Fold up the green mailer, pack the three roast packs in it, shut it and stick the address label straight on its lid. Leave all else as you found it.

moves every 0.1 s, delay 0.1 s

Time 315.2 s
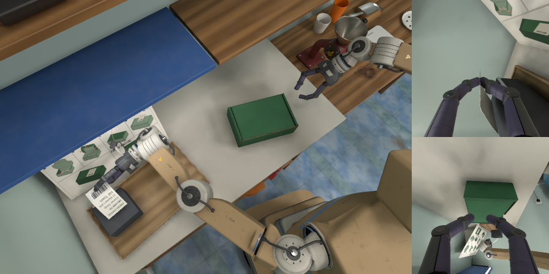C568 R586720386438577482528500404021t500481646i500519646e674659357 L411718298426513434498598520000t500505645i500494646e490697285

L520484545500508507500
L521485546498509507500
L523484547496511507500
L525484546495512507500
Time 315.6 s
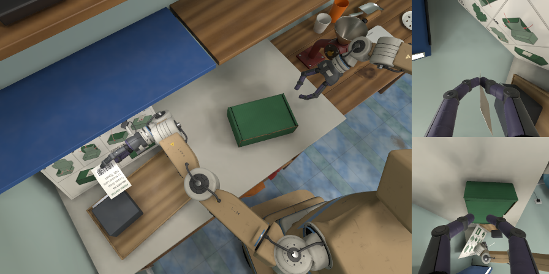C568 R586720386438577482528500404021t500481646i500519646e674659357 L418710316419506442493598519000t500505645i500494646e497694294

L526486545494513506500
L527487544493514505500
L530487544494517504500e515498511
L531487543497519502500e507495506
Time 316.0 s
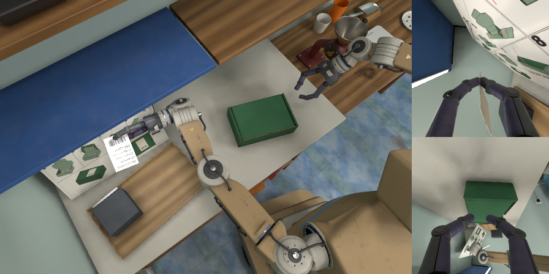C568 R586720386438577482528500404021t500481646i500519646e674659357 L428704338409494458488599512000t500505645i500494646e504694301

L531488539502521500500
L532488535505524498500
L531487529505526497500
L530486523504527496500
